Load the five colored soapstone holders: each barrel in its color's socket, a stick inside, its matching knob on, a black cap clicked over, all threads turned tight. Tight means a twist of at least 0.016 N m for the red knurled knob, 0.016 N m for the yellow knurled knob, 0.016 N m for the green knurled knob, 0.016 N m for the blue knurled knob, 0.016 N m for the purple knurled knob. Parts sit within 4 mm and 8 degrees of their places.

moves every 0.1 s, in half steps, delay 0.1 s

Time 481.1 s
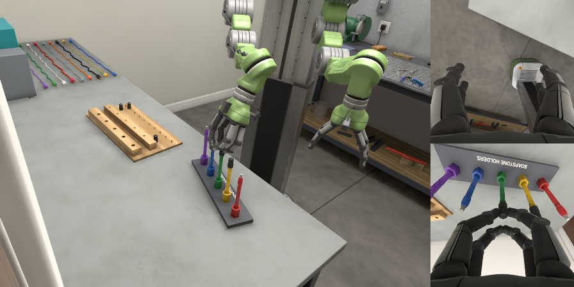C533 R511625438464590477553499415007t518491645i518514645m482506645r482497645e529576529 L600623440500600500414500552126t518574647i518426647m482426647r482574647e607580514

hold
hold
R496518507
R497510509t501520490i500472486m500472483r500528482
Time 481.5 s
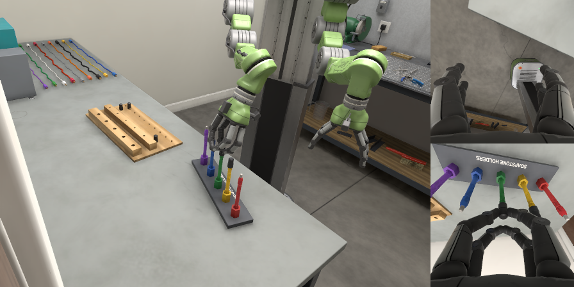C533 R511625438464590477553499415007t518491645i518514645m482506645r482497645e529575529 L600623440500600500414500552126t518574647i518426647m482426647r482574647e607580514

R496502507t500507497i500490496m500490495r500510495
R497496506501500501500t500499500i500499500m500501500r500499500
Rt500499500i500501500m500501500r500499500
Rt500498500i500501500m500501500r500499500
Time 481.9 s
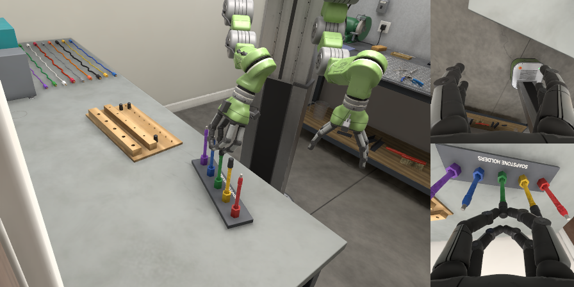C533 R511625438465591478553500415009t518489646i518515645m482507646r482495646e529576529 L600623439500600500414500552126t518574647i518426647m482426647r482574647e607580514

Ri500502500m500501500r500499500
Rt500494500i500505500m500507500r500493500
Rt500491500i500510501m500511500r500487500
Rt500493500i500508501r500487500
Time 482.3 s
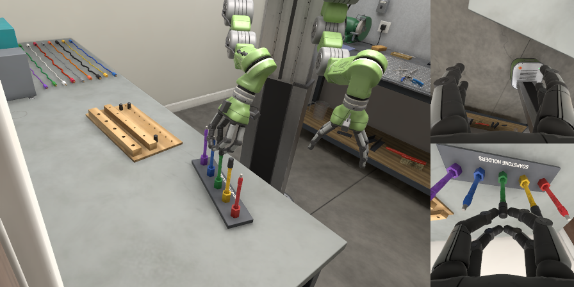C533 R511625439464591478553500415013t518487646i518517645m482509646r482493646e529576530 L600623439500600500414500552126t518574647i518426647m482426647r482574647e607580514

Ri500504501
R500494503t501500501i500499501m500503501
R500484503i500497500
R499472504i500496500
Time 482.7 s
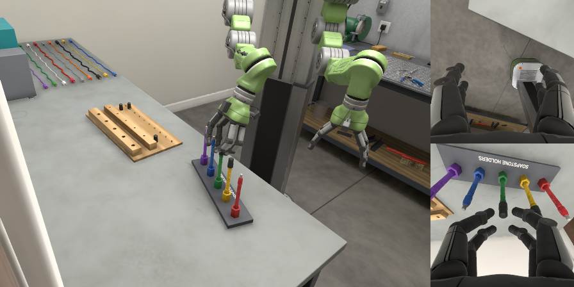C533 R511624439464591478553500415029t518480646i518524646m482519646r482480646e529576530 L600623439500600500414500552126t518574647i518426647m482426647r482574647e607580514

R496460507m500501500
R492454511
R481464523499498501500
R467482537499496504500
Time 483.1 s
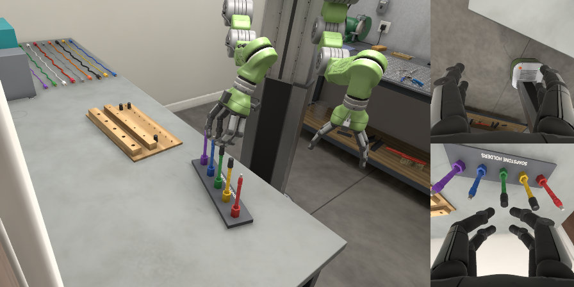C533 R510617439464591478553500415025t519480647i518521646m482520647r482480646e529575530 L600623439500600500414500552126t518574647i518426647m482426647r482574647e607580514

R451506553499494504500
R440526565497492503500
R436536572499492504500t500499500
R435538573497494506500
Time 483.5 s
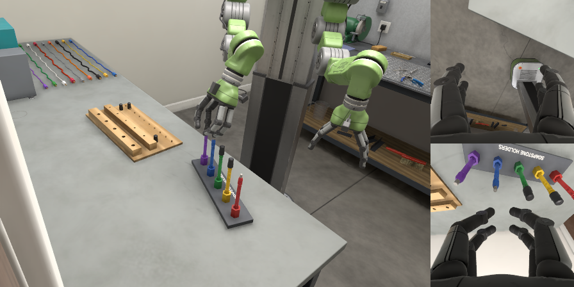C533 R501617450463589474557500418024t519480647i518520646m482521647r482480646e525584540 L600623439500600500414500552126t518574647i518426647m482426647r482574647e607580514

R435538573497494506500
R436540572497492506500
R436540572497492506500
R436540572496492504500
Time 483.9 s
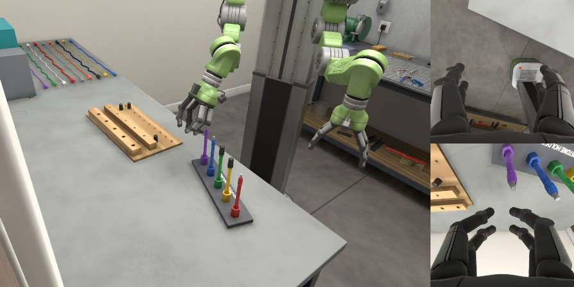C533 R486626465462587470562500421025t519479647i518520646m482521647r482480646e520594557 L600623440500600500414500552126t518574647i518426647m482426647r482574647e607580514

R436538572496492504500
R436538572497492506500
R436538572497492506500
R435538570496494504500
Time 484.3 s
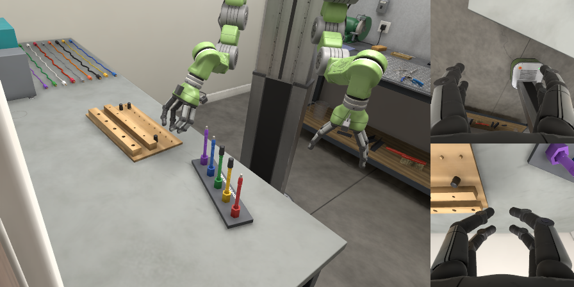C533 R472634480461585465567500426025t519479647i518520646m482521647r482480646e519601574 L600623440500600500414500552126t518574647i518426647m482426647r482574647e607580514

R439540569496494504500
R444538563496494504500
R456536552496494504500
R467534537
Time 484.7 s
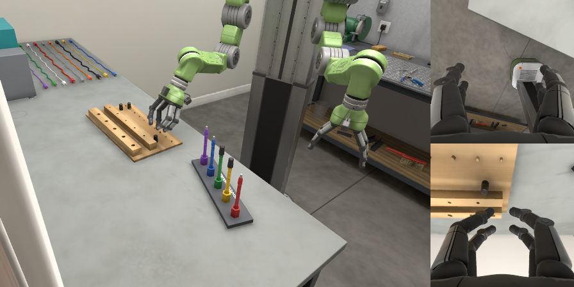C533 R459643495461583460571500429025t519479647i518520646m482521647r482480646e521604586 L600623440500600500414500552126t518574647i518426647m482426647r482574647e607580514

R482530521500498503500
R494522509
R500510503
R501502501
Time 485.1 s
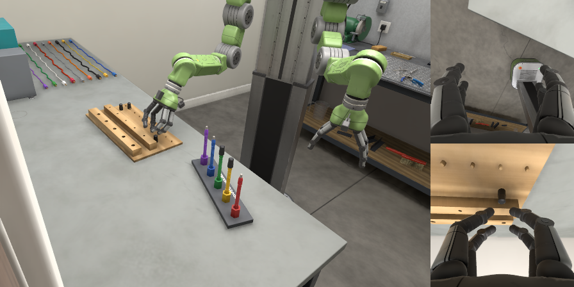C533 R454650500460582459572500431025t519479647i518520646m482521647r482480646e522605589 L600623440500600500414500552126t518574647i518426647m482426647r482574647e607580514

hold
hold
R500498503
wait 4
R501500501
R503500500
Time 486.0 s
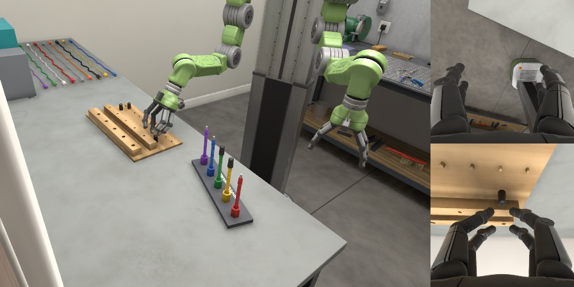C533 R454650500460582459572500431025t519479647i518520646m482521647r482480646e522605589 L600623440500600500414500552126t518574647i518426647m482426647r482574647e607580514

hold
hold
hold
R499506501
R499514501499500499500
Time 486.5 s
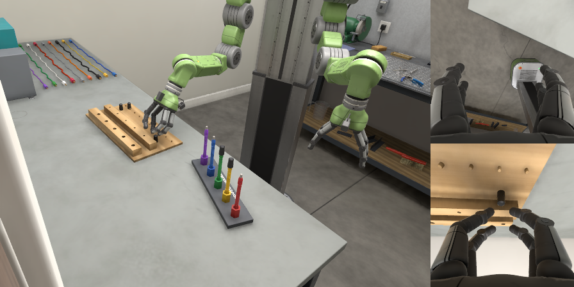C533 R454650499460582459572500431025t519479647i518520646m482521647r482480646e522605589 L600623440500600500414500552126t518574647i518426647m482426647r482574647e607580514

R500520503
R500524503t500504500i500498500m500497500r500502500
R500520503t500506500i500495500m500495500r500504500
R500514503t500506500m500495500
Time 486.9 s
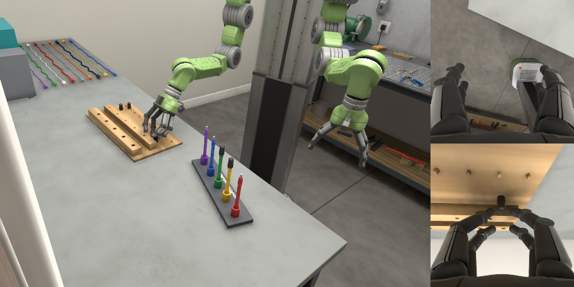C533 R454654499461582458572500431024t519480647i518520646m482520647r482480646e522605589 L600623440500600500414500552126t518574647i518426647m482426647r482574647e607580514

Rt500506500i500495500m500495500r500504500
R501502501t500506500i500495500m500495500r500504500
Rt500506500i500495500m500495500r500504500
Rt500501499i500501500m500495500r500504500
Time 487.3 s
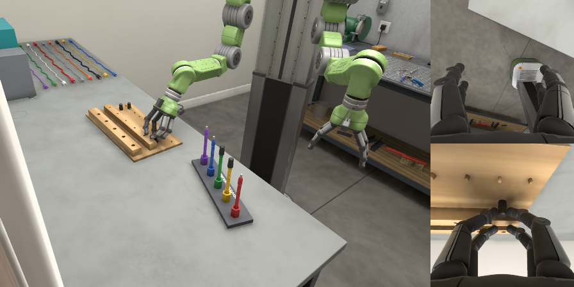C533 R454657499461582458572500431012t519487647i518515647m482515647r482485646e522605589 L600623440500600500414500552126t518574647i518426647m482426647r482574647e607580514

Ri500500499m500494500r500504500
Ri500500499m500494500r500504500
Rm500494500r500504501
Rr500504500
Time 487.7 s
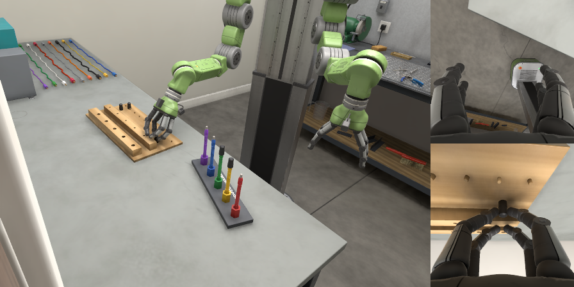C533 R454657499461582458572500431012t519487647i518516647m482508647r482489646e522605589 L600623440500600500414500552126t518574647i518426647m482426647r482574647e607580514

R500496503r500505500
R500484503t500503499i500495499m500495498r500505498
R500470500t500509496i500486494m500486492r500513493
R506454494500498500500t500515493i500478490m500477487r500521488
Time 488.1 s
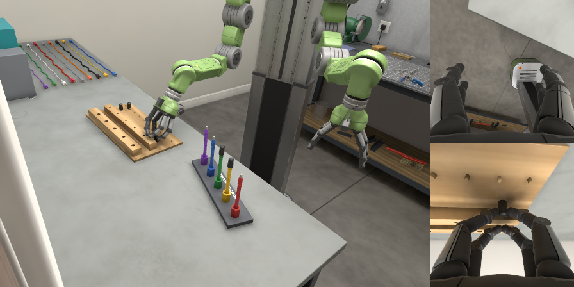C533 R454655499461582458572500431012t519488646i518516647m482506647r482492647e522605590 L600623440500600500414500552126t518574647i518426647m482426647r482574647e607580514

R514444486t500517492i500477489m500476486r500523487
R524442470500494500500
R535444456500490500500
R543450444500488500500t500515493
